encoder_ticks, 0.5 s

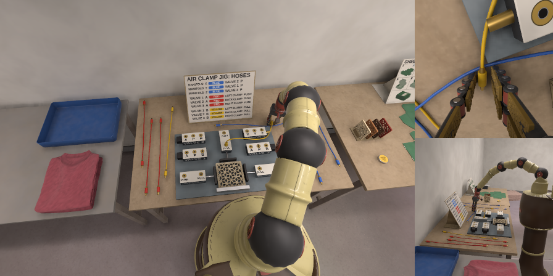R joints 37 65 28 46 2 32 -8, 650 -453 25, 12 -7 -99, 50 86 0, 28. Torso joints 426. Base. Camera 46 165 1102, 49 -14 -86, -29 -96 0
2465,2793,2370,2571,2075,2412,1953,28,426,0,0,2048

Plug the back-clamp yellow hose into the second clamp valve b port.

2466,2791,2371,2573,2075,2412,1951,28,426,0,0,2048
